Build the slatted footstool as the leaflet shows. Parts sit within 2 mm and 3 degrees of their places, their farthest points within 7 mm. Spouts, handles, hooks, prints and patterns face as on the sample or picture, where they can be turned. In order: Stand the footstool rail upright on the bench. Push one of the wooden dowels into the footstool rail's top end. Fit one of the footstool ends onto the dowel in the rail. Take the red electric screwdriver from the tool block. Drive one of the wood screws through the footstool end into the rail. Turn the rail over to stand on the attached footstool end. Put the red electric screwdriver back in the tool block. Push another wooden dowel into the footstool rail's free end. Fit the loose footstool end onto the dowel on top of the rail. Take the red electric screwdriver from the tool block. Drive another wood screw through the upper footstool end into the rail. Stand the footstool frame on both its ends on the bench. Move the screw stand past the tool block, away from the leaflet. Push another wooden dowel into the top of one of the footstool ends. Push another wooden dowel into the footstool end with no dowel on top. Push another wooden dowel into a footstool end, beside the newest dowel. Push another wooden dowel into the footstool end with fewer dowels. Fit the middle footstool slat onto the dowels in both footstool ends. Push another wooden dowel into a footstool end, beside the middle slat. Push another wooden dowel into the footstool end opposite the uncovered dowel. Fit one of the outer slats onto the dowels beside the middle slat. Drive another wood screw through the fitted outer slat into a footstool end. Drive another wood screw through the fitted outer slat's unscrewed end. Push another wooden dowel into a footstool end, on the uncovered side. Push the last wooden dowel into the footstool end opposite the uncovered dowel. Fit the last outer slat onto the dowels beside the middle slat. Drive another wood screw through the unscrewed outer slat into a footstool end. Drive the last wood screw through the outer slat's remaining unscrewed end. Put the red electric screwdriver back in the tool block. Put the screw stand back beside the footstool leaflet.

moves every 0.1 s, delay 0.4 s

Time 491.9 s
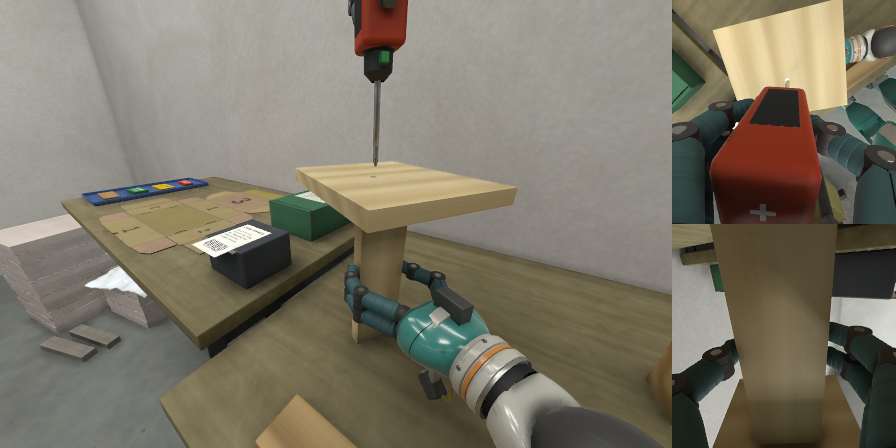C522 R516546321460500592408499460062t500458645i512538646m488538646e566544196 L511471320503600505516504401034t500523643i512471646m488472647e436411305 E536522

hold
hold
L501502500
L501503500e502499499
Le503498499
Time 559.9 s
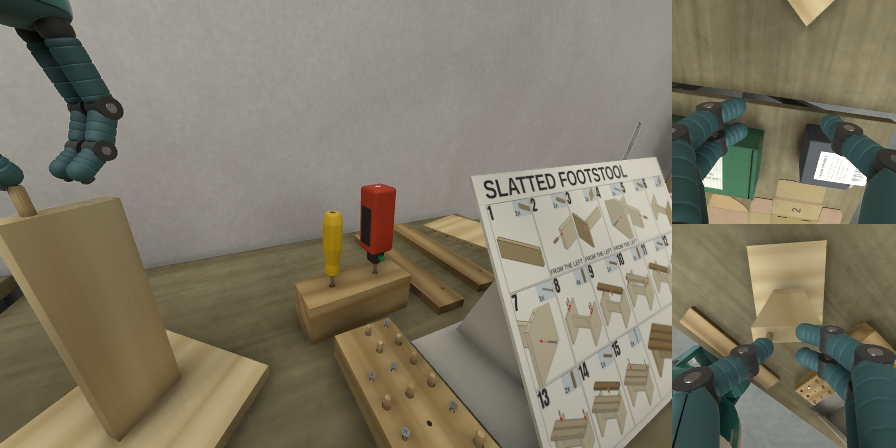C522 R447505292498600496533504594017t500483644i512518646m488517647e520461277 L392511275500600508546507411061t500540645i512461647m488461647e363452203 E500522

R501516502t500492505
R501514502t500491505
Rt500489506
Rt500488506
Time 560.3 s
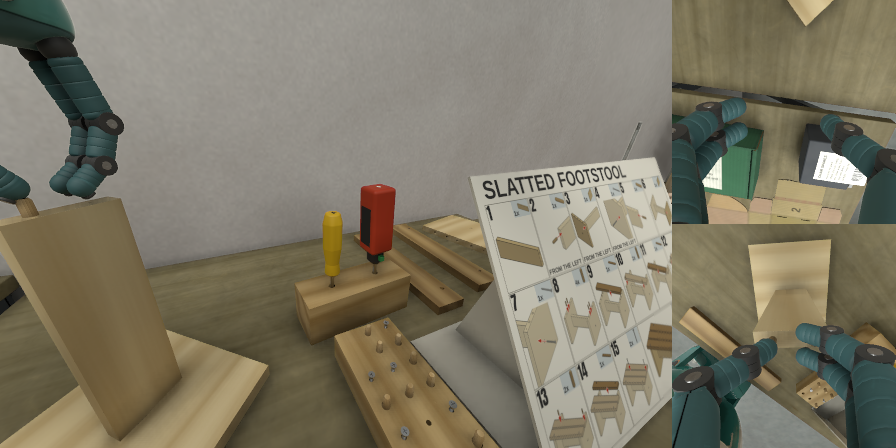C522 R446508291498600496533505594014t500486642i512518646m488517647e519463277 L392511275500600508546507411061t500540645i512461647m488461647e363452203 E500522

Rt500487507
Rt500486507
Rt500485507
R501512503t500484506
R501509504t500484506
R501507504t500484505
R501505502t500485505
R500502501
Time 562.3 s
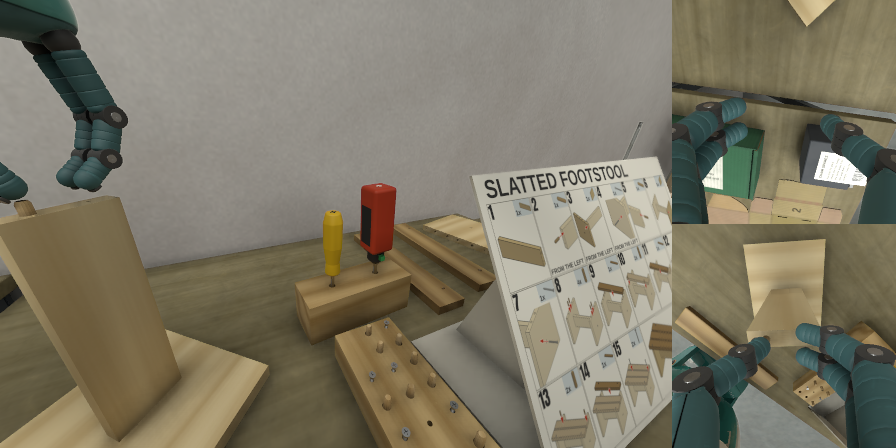C522 R447507292499600497533503594020t500480646i512518646m488517647e519462277 L392511275500600508546507411061t500540645i512461647m488461647e363452202 E500522

R525484511500506499500t500474500i500529500m500528500e523491510 L500492500
R538490515500509500500t500476499i500525499m500525499e538490516
R547497517500511500500t500484499i500516499e547495517
R551501517500512499500t500491499e550496515
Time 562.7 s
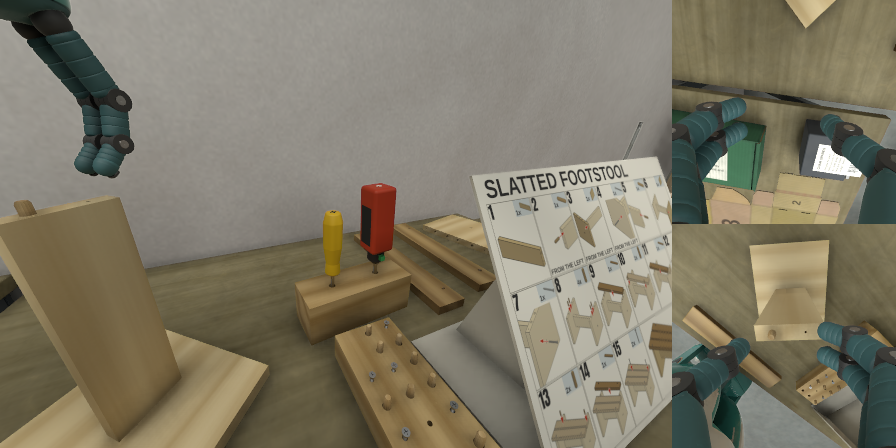C522 R447503291497600495533505594064t500458646i512540647m488540647e520460277 L392503275500600508546507411061t500540645i512461647m488461647e363452203 E500522

R550502517500512499500e549493511
R550502517500513499500e548496508 L499501500
R550501517500512499500e546501505
R550502517500512499500e544503503
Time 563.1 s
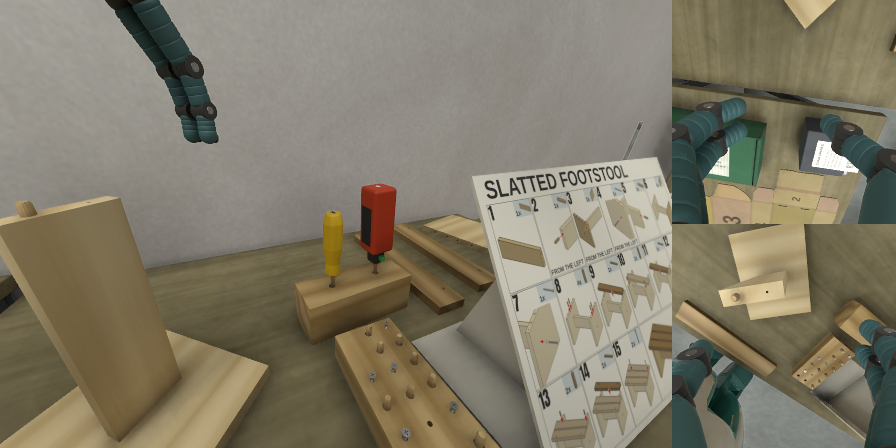C522 R462498297497600497544504590126t500428646i512572646m488572647e535457283 L392501275500600508546507411061t500540645i512461647m488461647e363452203 E500522

R550502517500512499500
R550502517500512499500
R550500517500512499500
R550501517500512499500
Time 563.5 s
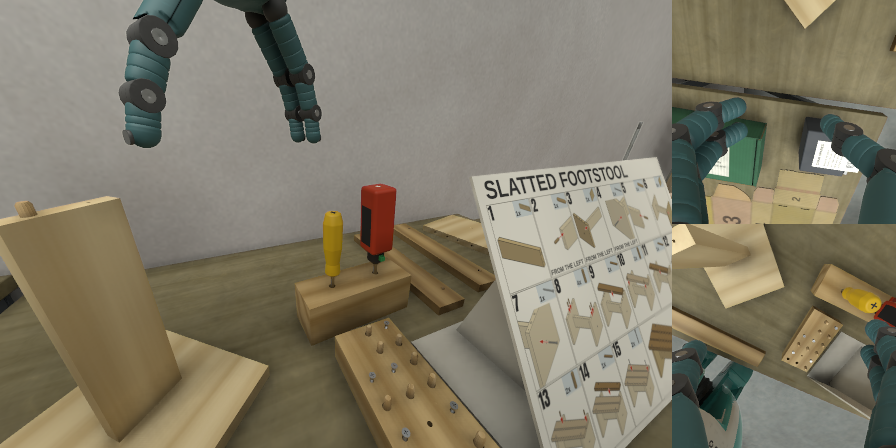C522 R483499305498600498560503580126t500425645i512574646m488574646e556456287 L392501275500600508546507411061t500540645i512461647m488461647e363452203 E500522

R549501517500512499500
R549501517500512499500
R549501517500512499500
R549502517500512499500
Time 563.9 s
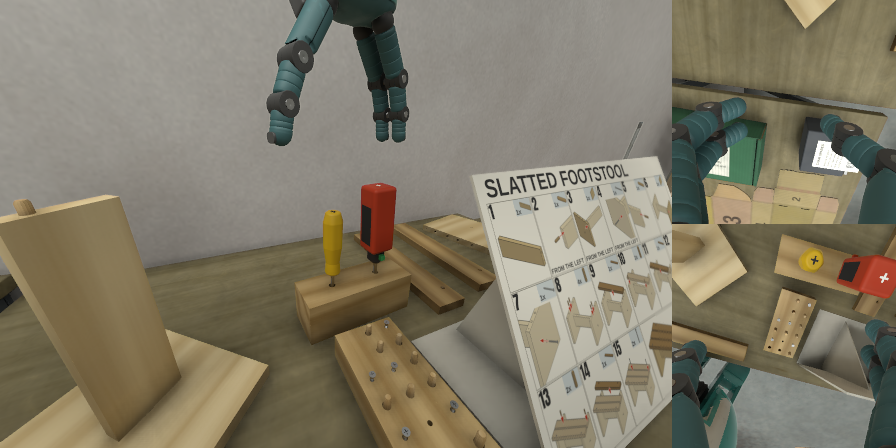C522 R506499312498600498573502568126t500425645i512574646m488574646e575457286 L392501275500600508546507411061t500540645i512461647m488461647e363452203 E500522

R550502517500512499500e528497487
R550501517501512499500
R550500517501512499500
R549501517500512499500
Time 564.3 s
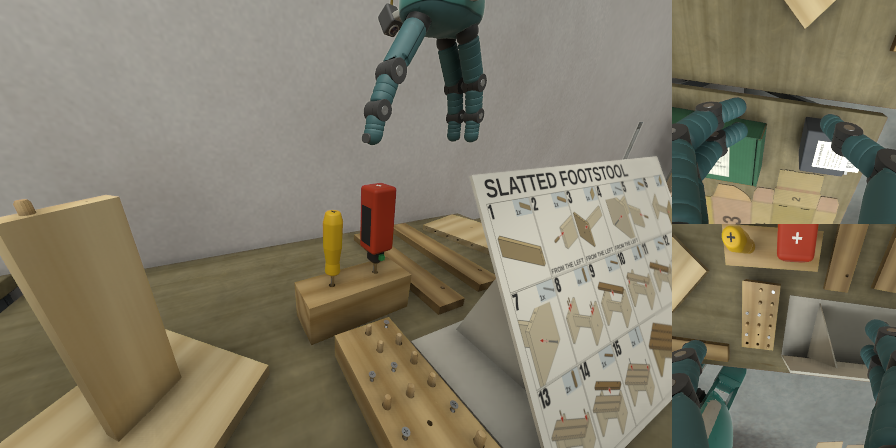C522 R527499320499600499585502553126t500425645i512574646m488574646e590458282 L392501275500600508546507411061t500540645i512461647m488461647e363452203 E500522

R549501517500512499500
R544501515501510499500
R535501512501508499500
R522501508500506499500
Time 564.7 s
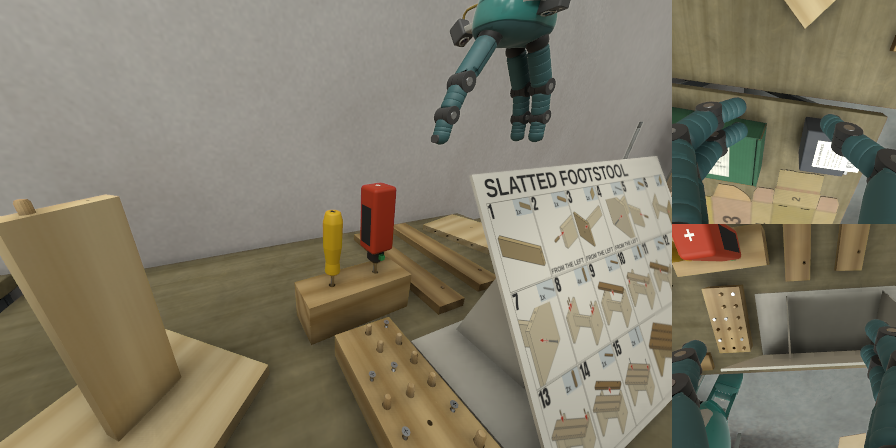C522 R549500328500600500593501537126t500425645i512574646m488574646e601457276 L392501275500600508546507411061t500540645i512461647m488461647e363452203 E500522

R510500504
hold
hold
hold
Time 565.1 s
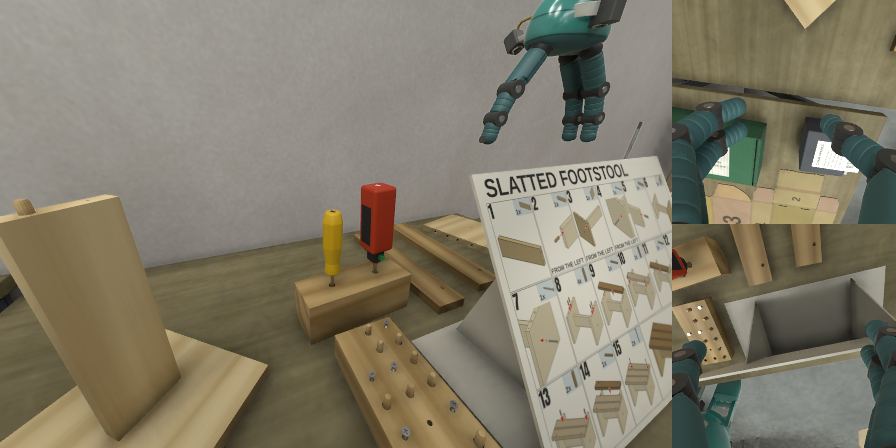C522 R568500334500600500598500522126t500425645i512574646m488574646e607458272 L392501275500600508546507411061t500540645i512461647m488461647e363452203 E500522

hold
hold
B500499501
B501496503
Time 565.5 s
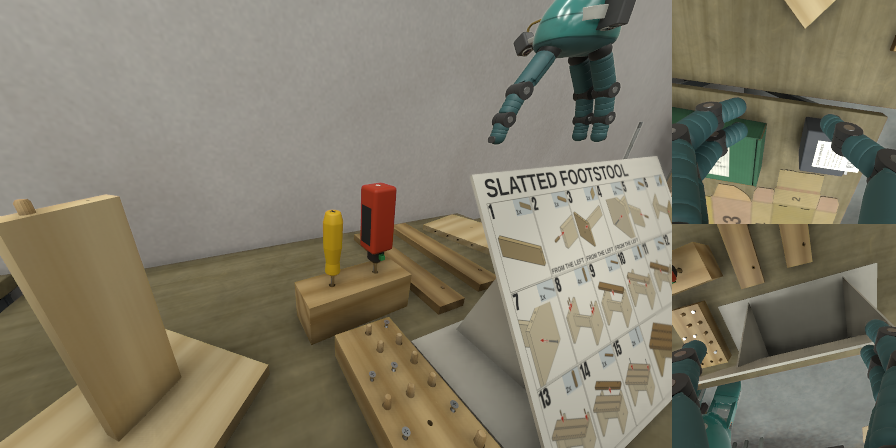C522 R571500335501600500598499520126t500425645i512574646m488574646e607458272 L392501275500600508546507411061t500540645i512461647m488461647e363452203 E500522

B503492504
B504489506
B505486508
B507483509
B508480511
B509478513
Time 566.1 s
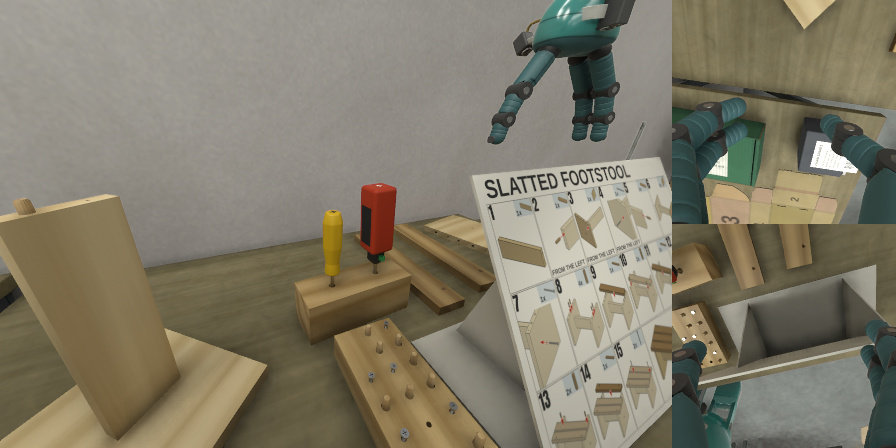C522 R570500335501600500598499520126t500425645i512574646m488574646e608458272 L392501275500600508546507411061t500540645i512461647m488461647e363452203 E500522

B509476514
B510473515
B511471516
B512469518
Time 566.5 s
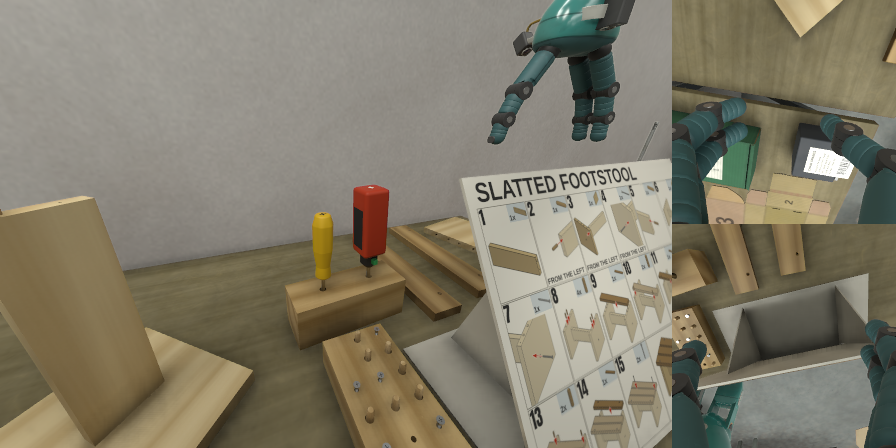C522 R570500335501600500598499520126t500425645i512574646m488574646e608458272 L392501275500600508546507411061t500540645i512461647m488461647e363452203 E500522

B513467519
B514465520
B515463520
B515462521
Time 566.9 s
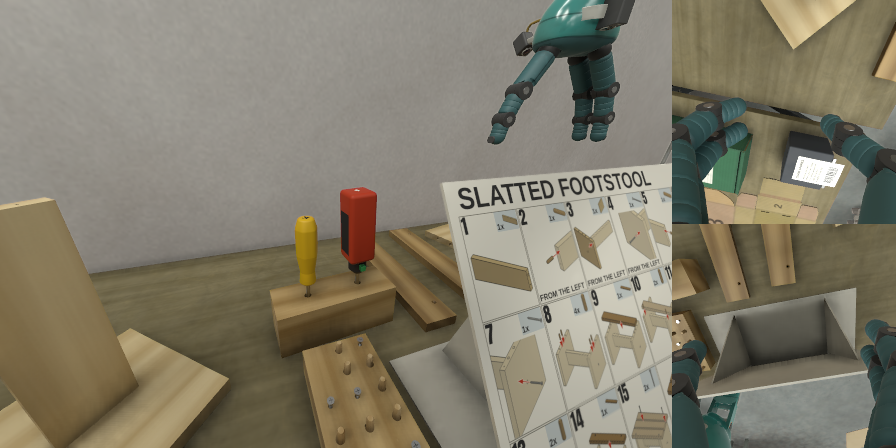C522 R570500335501600500598499520126t500425645i512574646m488574646e609458273 L392501275500600508546507411061t500540645i512461647m488461647e365452203 E500522

B515462521
B515462522
B515462522
B516461523
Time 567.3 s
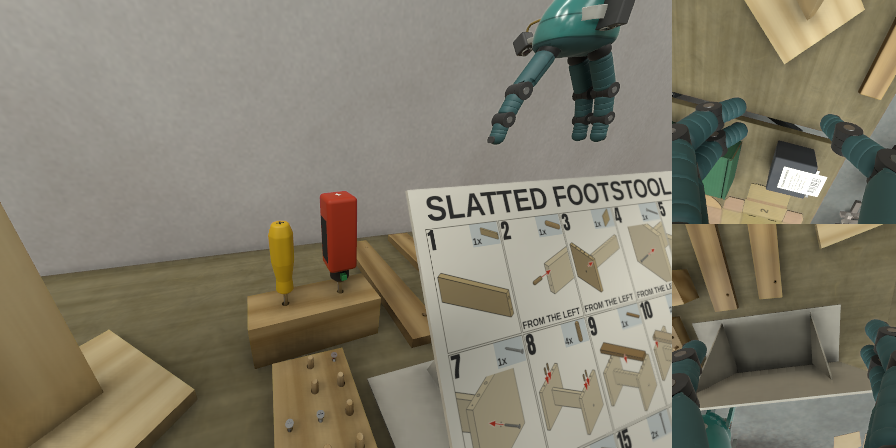C522 R570500335501600500598499520126t500425645i512574646m488574646e607458272 L392501275500600508546507411061t500540645i512461647m488461647e363452203 E500522

B516461522
B515461522
B515462521
B515463521
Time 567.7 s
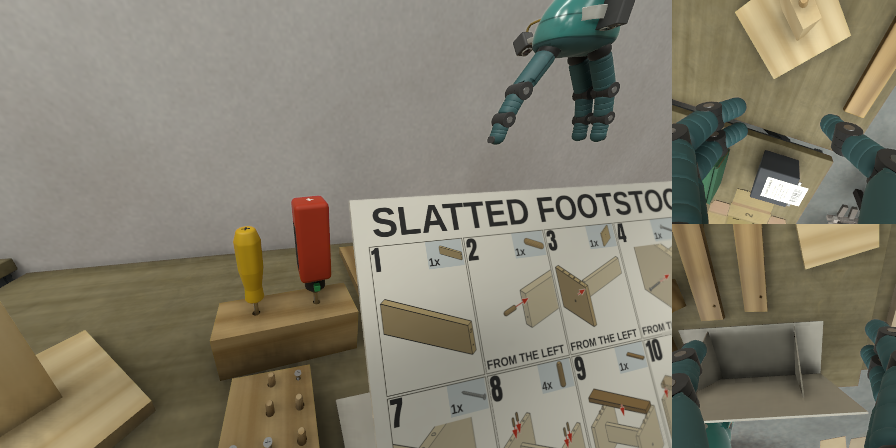C522 R570500335501600500598499520126t500425645i512574646m488574646e607458272 L392501275500600508546507411061t500540645i512461647m488461647e363452203 E500522

B514464521
B514465520
B513466519
B512469517
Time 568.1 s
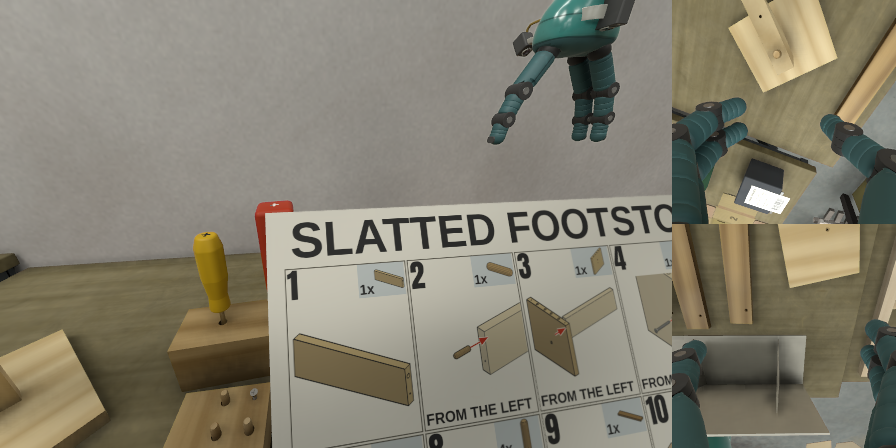C522 R570500335501600500598499520126t500425645i512574646m488574646e607458272 L392501275500600508546507411061t500540645i512461647m488461647e363452203 E500522

B511471516
B511473515
B510475514
B509478513
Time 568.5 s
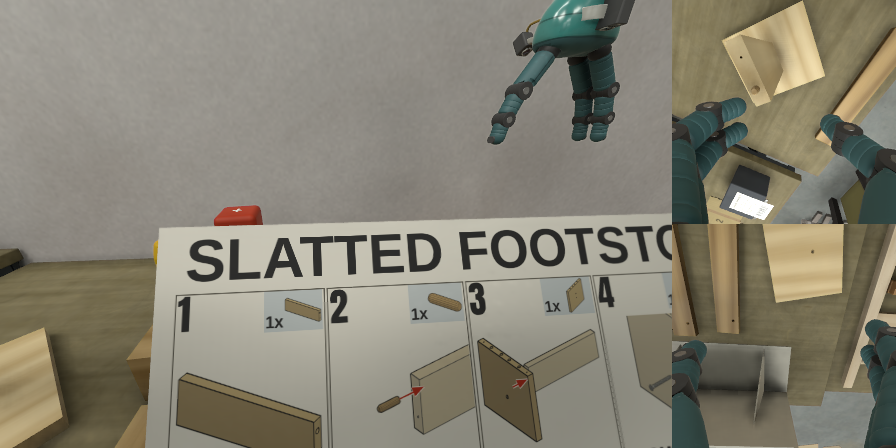C522 R570500335501600500598499520126t500425645i512574646m488574646e607458272 L392501275500600508546507411061t500540645i512461647m488461647e363452203 E500522

B507480511
B506483510
B505486508
B504489506
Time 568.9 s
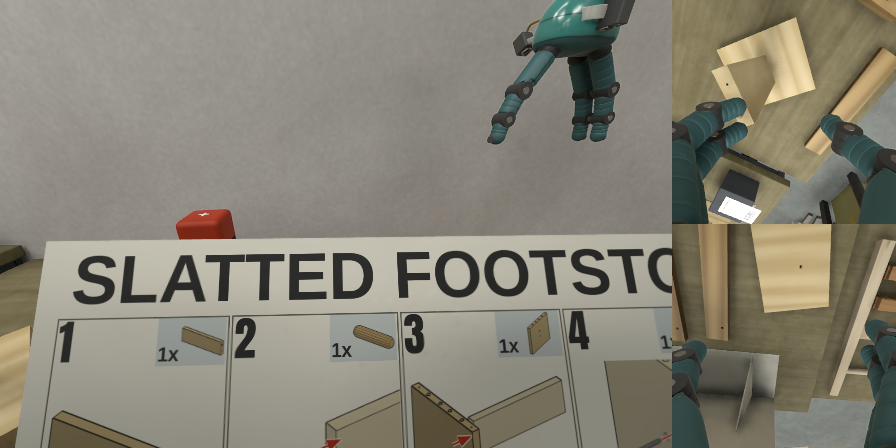C522 R570500335501600500598499520126t500425645i512574646m488574646e607458272 L392501275500600508546507411061t500540645i512461647m488461647e363452203 E500522

B503492504
B502496503
hold
hold
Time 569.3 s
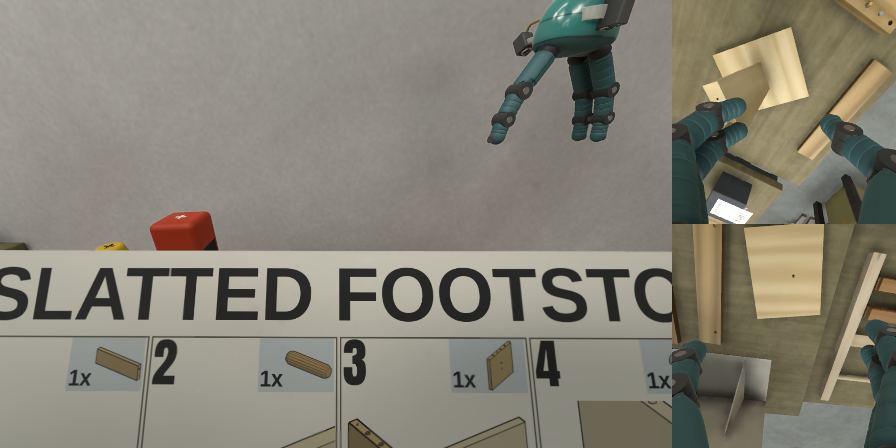C522 R570500335501600500598499520126t500425645i512574646m488574646e608458273 L392501275500600508546507411061t500540645i512461647m488461647e363452203 E500522

hold
hold
R501502500
R500513501
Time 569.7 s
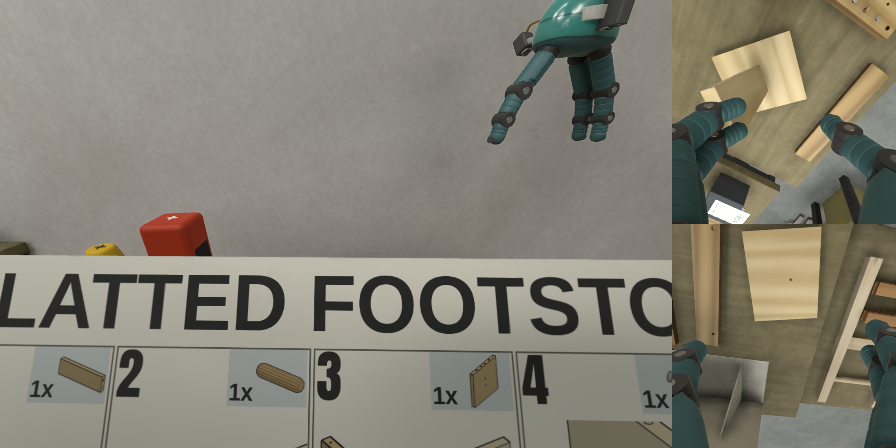C522 R570500335501600500598499520126t500425645i512574646m488574646e607458272 L392501275500600508546507411061t500540645i512461647m488461647e363452203 E500522

R500525502
R500540503
R501549504
R501553504
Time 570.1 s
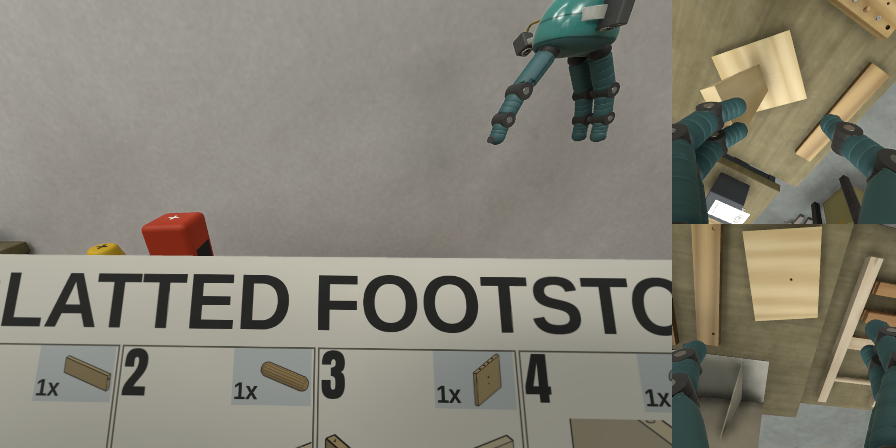C522 R570500335501600500598499520126t500425645i512574646m488574646e607458272 L392501275500600508546507411061t500540645i512461647m488461647e363452203 E500522

R501553504
R501554504e498523501
R501554504e497522501
R501553504501500500500e494524501
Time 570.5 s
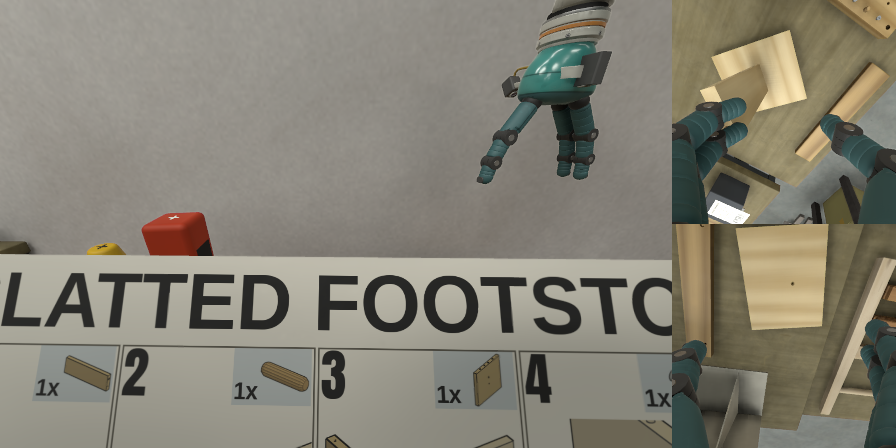C522 R570516336501600499598499520126t500425645i512574646m488574646e608465272 L392501275500600507546507411061t500540645i512461647m488461647e363452203 E500522

R501551504e493525501
R501543503e492521501
R500534502
R500516502
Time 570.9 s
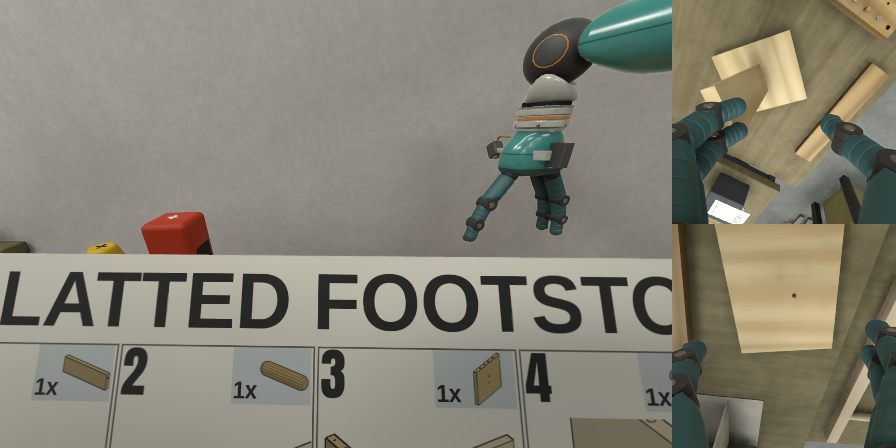C522 R571539338501600499598499520126t500425645i512574646m488574646e607476273 L392501275500600508546507411061t500540645i512461647m488461647e363452203 E500522

hold
hold
hold
hold
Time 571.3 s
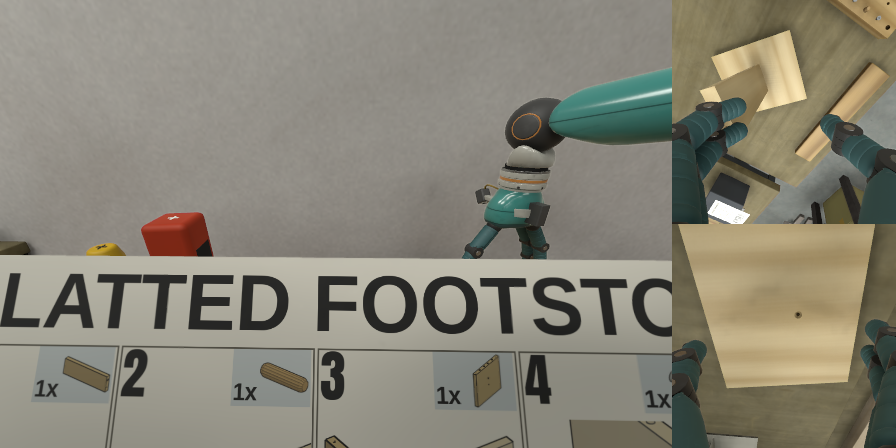C522 R571558340501600500598499519126t500425645i512574646m488574646e604485274 L392501275500600508546507411061t500540645i512461647m488461647e363452203 E500522

hold
hold
R500499501
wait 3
Rt500498500i500502500m500502500
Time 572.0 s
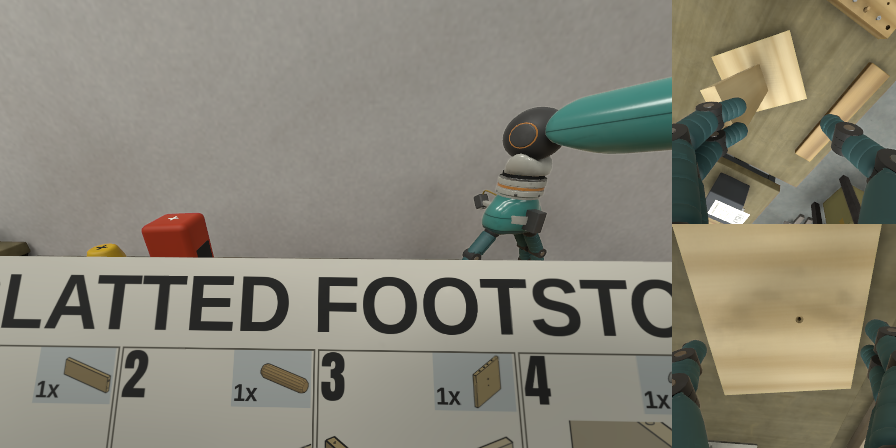C522 R571560340501600500598499519126t500425645i512574646m488574646e603486274 L392501275500600508546507411061t500540645i512461647m488461647e363452203 E500522

Rt500491495i500509496m500509496
Rt500482488i500519489m500519489
Rt500477483i500524485m500524485
Rt500481484i500521485m500521485
hold
Rt500495495
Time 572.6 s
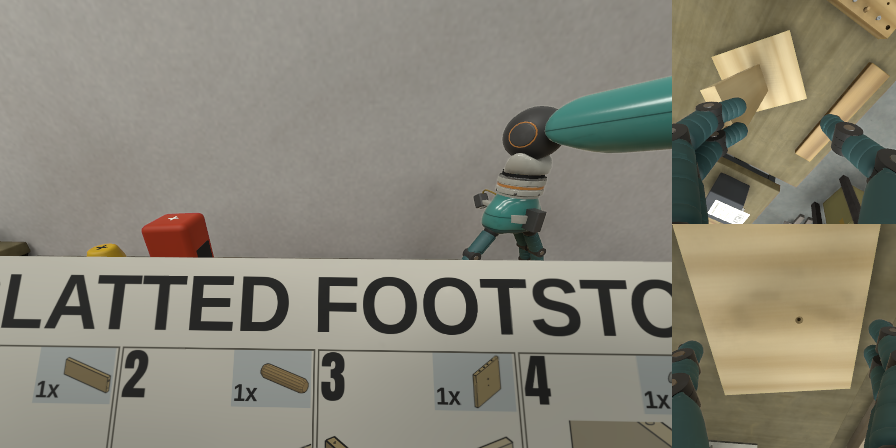C522 R571560340501600500598499519126t500420643i512578645m488579645e603486274 L392501275500600508546507411061t500540645i512461647m488461647e363452203 E500522

Ri500502498m500502498
hold
R500505501
R499514504500500501500
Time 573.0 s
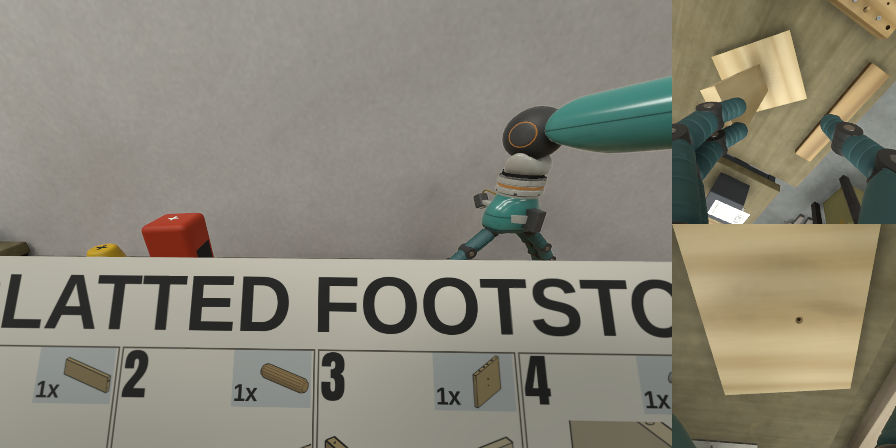C522 R571560340501600500598499519126t500399626i512601630m488601630e603486274 L392501275500600508546507411061t500540645i512461647m488461647e363452203 E500522

R498522505501500502500
R498526505
R499524503
R499519501
R499512501
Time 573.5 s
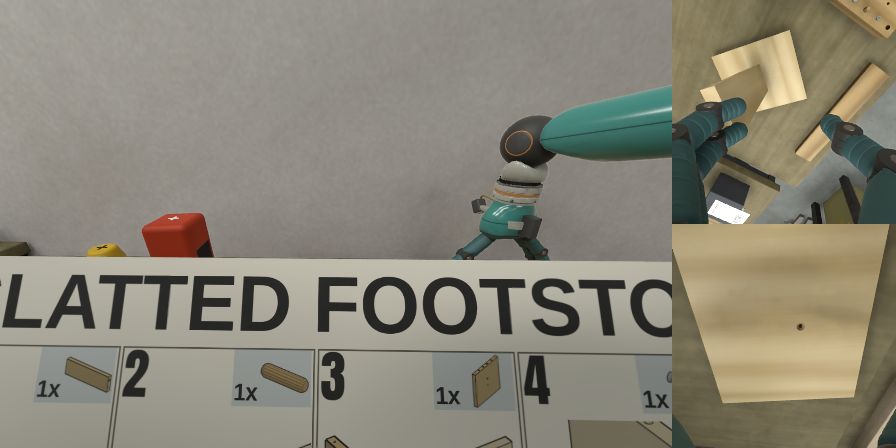C522 R571564341500600500598500519126t500398625i512601630m488602629e602488274 L392501275500600508546507411061t500540645i512461647m488461647e363452203 E500522

R500509500
R500506500
hold
hold
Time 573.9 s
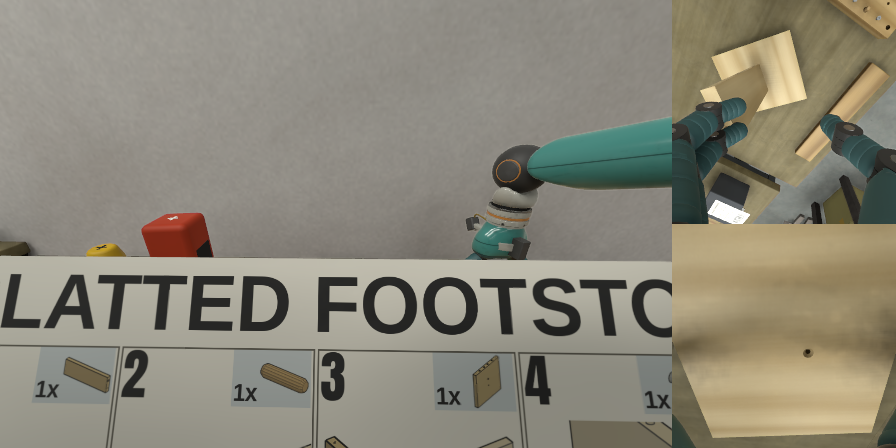C522 R570573342499600501598501519126t500398625i512601630m488602629e598493275 L392501275500600508546507411061t500540645i512461647m488461647e363452203 E500522

hold
Rt500508508i500490506m500490506
Rt500512510i500487508m500487508
Rt500512510i500487508m500487508
Rt500510508i500501500m500501500
Rt500506504i500498502m500498502
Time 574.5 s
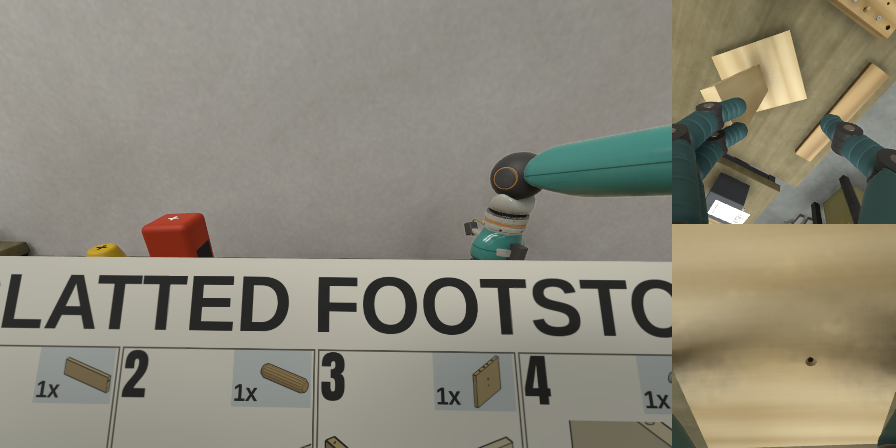C522 R570575342499600501598501519126t500398625i512601630m488602629e597495275 L392501275500600508546507411061t500540645i512461647m488461647e363452203 E500522

Rt500512507i500491505m500492505
Rt500515507i500483509m500483509
hold
Rt500516508i500484508m500484508
